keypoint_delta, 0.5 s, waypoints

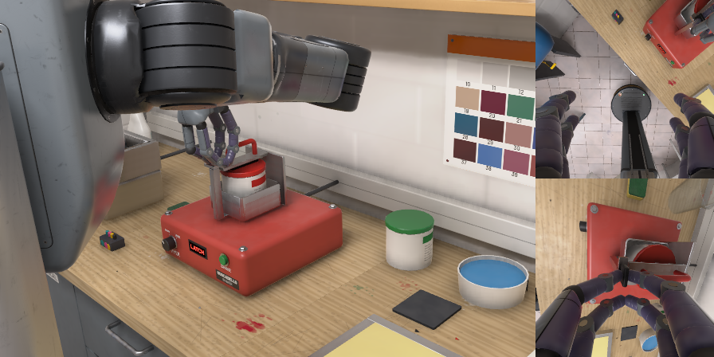R -139 488 1371, 18 97 17, 62 -25 74, 3, tips 23 -11 175, 22 11 177, -22 7 175, -22 -7 175. L -417 266 1171, 0 100 0, 100 0 -5, 151, tips 22 88 176, 22 -88 176, -22 -88 176, -22 88 176. Camera 759, -2 37 93, 100 6 0

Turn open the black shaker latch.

R498497499482506484520494514t499487500i500513499m500515500r500485500 L500500500
